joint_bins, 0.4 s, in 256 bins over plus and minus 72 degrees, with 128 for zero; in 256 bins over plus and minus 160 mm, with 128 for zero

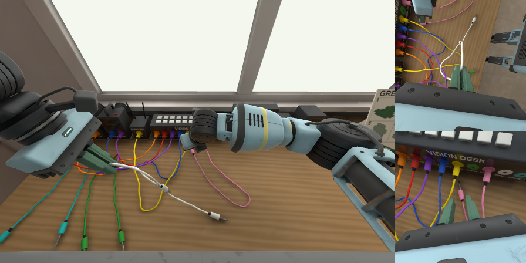R joints 105 17 -89 100 57 -77 62, 531 16 70, 39 17 -90, 40 -92 0, 26. L joints 139 65 -91 136 118 -78 -18, 335 187 246, 0 -34 -94, -100 1 -1, 4. Torso joints 415. Base. Head 0 46. Camera 190 0 503, 70 0 -72, 0 -100 0

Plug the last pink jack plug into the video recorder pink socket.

127 127 127 126 127 129 127 54 128 128 128 128 128 128 128 0 128 128 128 128 128 128
